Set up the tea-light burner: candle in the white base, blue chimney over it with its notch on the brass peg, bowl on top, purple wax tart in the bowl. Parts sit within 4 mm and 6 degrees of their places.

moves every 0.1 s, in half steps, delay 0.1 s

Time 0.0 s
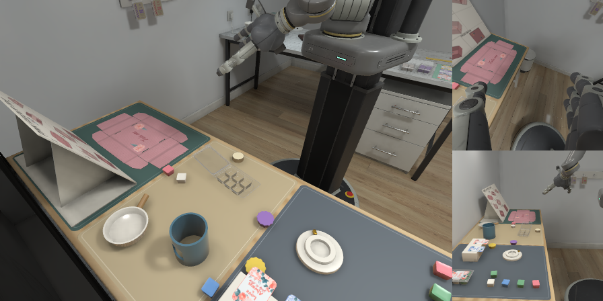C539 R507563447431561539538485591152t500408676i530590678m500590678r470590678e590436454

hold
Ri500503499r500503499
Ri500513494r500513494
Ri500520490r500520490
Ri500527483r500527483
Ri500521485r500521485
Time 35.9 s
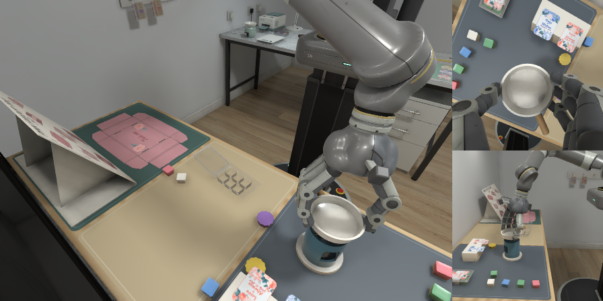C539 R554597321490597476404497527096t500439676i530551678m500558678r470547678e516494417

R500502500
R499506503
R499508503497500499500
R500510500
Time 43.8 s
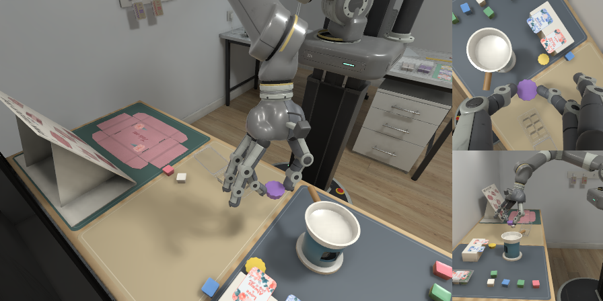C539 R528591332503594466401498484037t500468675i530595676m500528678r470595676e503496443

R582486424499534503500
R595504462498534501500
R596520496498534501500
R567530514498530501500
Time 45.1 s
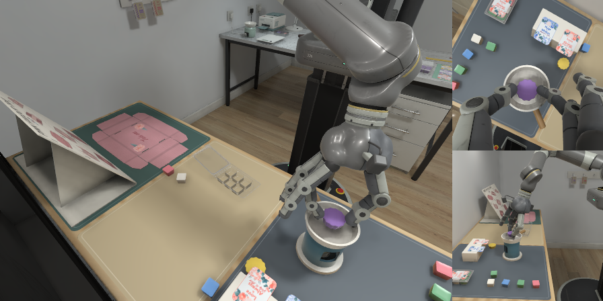C539 R554597321489594467403497525037t500468675i530595676m500528678r470595676e513495421

R500508500
R500510500
R500510500501500502500
R500510500
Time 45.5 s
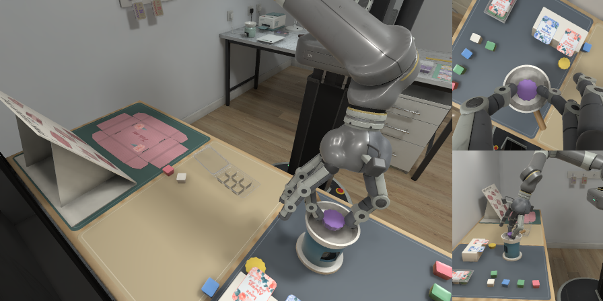C539 R554599321489594467403497525037t500468675i530595676m500528678r470595676e513495421

R502510499
R500510500
R498510501
R500508500
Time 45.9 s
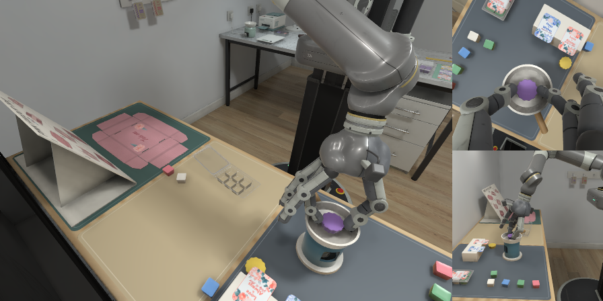C539 R554601321488594468403496525037t500468675i530595676m500528678r470595676e513497420

R500506500
R500504500
hold
hold
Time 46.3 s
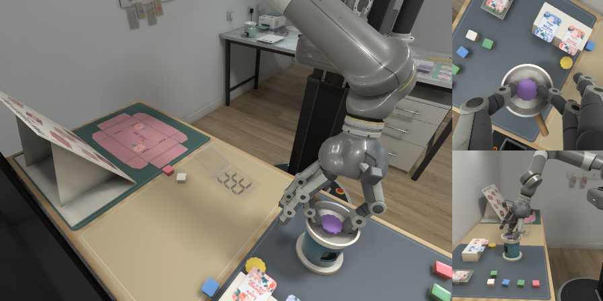C539 R554602321488594468403497525037t500468675i530595676m500528678r470595676e513497419

R500500500t500505499m500493498
Rt500501500m500498500
R500498500t500499500m500501500
R500496500t500497500m500502500
R500494500
R500488500m500501500
R500480500
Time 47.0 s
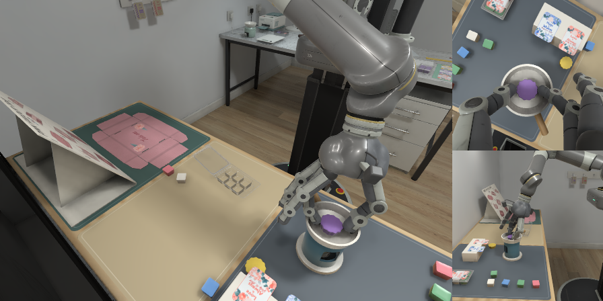C539 R554601321488594468403496525042t500465676i530595676m500531678r470595676e513496420

R500472500t500497500i500515492m500505500r500514493
R500454504t500489500i500519489m500514500r500517491
R501440506t500481500i500523486m500521500r500517490e502470521
R502444508t500480500i500516489m500520500r500516489e502474520
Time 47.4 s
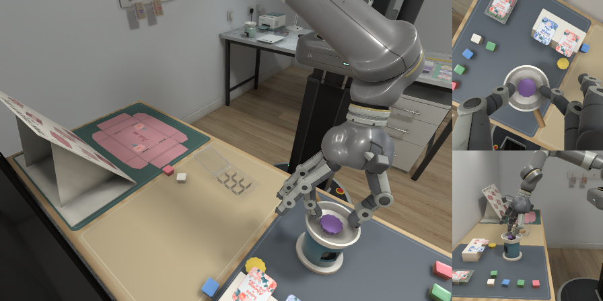C539 R554593322488594468403496525056t500459676i530609668m500539678r470608669e514491423

R503456510t500486500i500511492r500513490
R505450522i500505495r500509493
R510440535i500502498m500502500r500505496
R511438546i500504497
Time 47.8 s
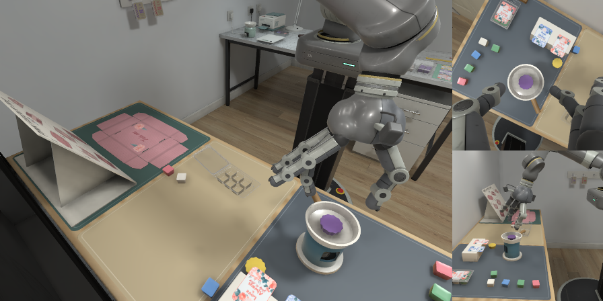C539 R555581325488594468403496525088t500443676i530621660m500555678r470623658e515483429

R512446548i500503497e501468547
R510460540i500503497
R505474527r500501499
R503488514
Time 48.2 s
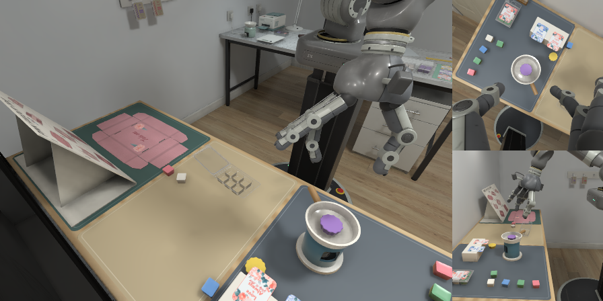C539 R557571335488594467403496525089t500443676i530624658m500555678r470624658e515477438

hold
Rr500502498
hold
hold
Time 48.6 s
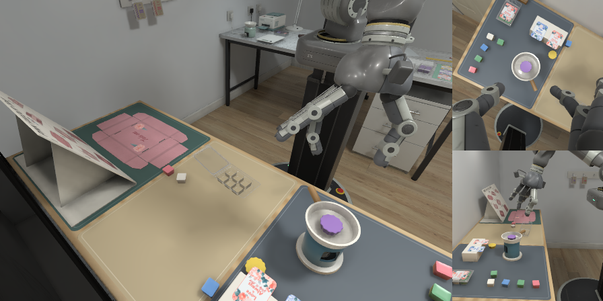C539 R557570336488594468403496525089t500443676i530624657m500555678r470623659e515477438

hold
hold
hold
hold
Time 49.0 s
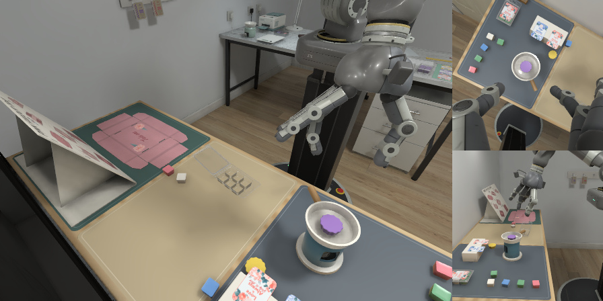C539 R557570336488594468403496525089t500443676i530624657m500555678r470623659e515477438

hold
hold
hold
hold
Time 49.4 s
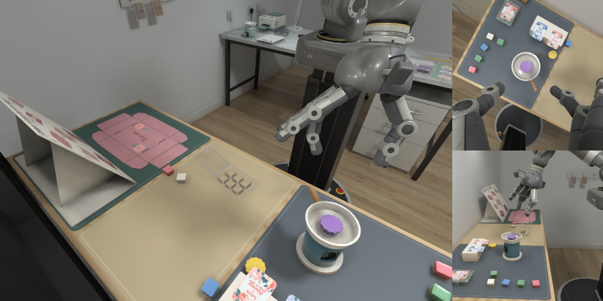C539 R557570336488594468403496525089t500443676i530624657m500555678r470623659e515477438

done
